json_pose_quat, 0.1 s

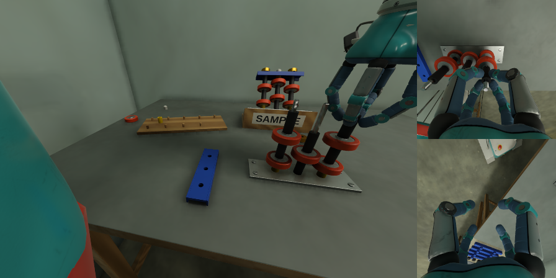R 355 -285 218, 0 0 -100, 94 33 0, 57, tips 0 -35 123, 35 0 123, 0 35 123, -35 0 123. L 455 41 135, -1 0 -100, 98 -21 -1, 16, tips 0 15 122, 15 0 122, 0 -14 122, -14 0 123. Base. Head 44 30. Camera 142 63 215, 62 60 -50, 69 -72 0
{"right": {"position": [0.355, -0.285, 0.218], "rotation": [0.001, -0.578, -0.816, 0.002], "gripper": 0.057, "thumb": [0.000, -0.035, 0.123], "index": [0.035, 0.000, 0.123], "middle": [0.000, 0.035, 0.123], "ring": [-0.035, 0.000, 0.123]}, "left": {"position": [0.455, 0.041, 0.135], "rotation": [0.004, -0.776, -0.630, 0.001], "gripper": 0.016, "thumb": [0.000, 0.015, 0.122], "index": [0.015, 0.000, 0.122], "middle": [0.000, -0.014, 0.122], "ring": [-0.014, 0.000, 0.123]}, "base": [0.000, 0.000, 0.000], "head": [0.767, 0.521]}

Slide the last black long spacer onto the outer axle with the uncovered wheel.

{"left": {"position": [0.455, 0.043, 0.163], "rotation": [0.003, -0.776, -0.630, 0.000], "gripper": 0.021, "thumb": [0.000, 0.017, 0.122], "index": [0.018, 0.000, 0.122], "middle": [0.000, -0.017, 0.122], "ring": [-0.018, 0.000, 0.123]}}
